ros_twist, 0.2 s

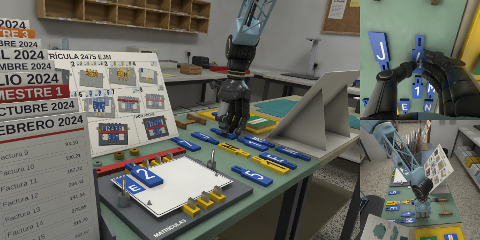R 835 -138 32, 0 -1 -100, 25 -97 1, 12, tips 0 -19 176, 30 17 178, 0 17 179, -30 17 179. Base. Camera 97 511 335, 82 -49 -29, -49 -87 9

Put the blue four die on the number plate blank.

twist: {linear: {x: -0.001, y: 0.010, z: 0.044}, angular: {x: 0.00, y: 0.00, z: 0.00}}
gripper: {position: 0.000}
thumb: {thumb_x: 0.000, thumb_y: 0.101, thumb_z: -0.061}
index: {index_x: 0.000, index_y: -0.054, index_z: -0.026}
middle: {middle_x: 0.000, middle_y: -0.054, middle_z: -0.026}
ring: {ring_x: 0.000, ring_y: -0.060, ring_z: -0.029}
cmd_vel: {linear: {x: 0.000, y: 0.000}, angular: {z: 0.00}}
